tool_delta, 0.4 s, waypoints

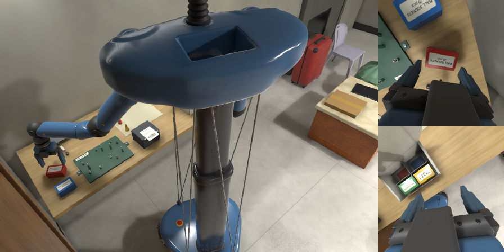R 135 976 1381, -7 97 24, 95 -1 31, 94. L -746 1097 877, 2 99 -12, -99 0 -11, 94. Base. Camera 2049, -3 70 71, 100 4 0

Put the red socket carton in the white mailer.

R500500500 L501500523500500500500
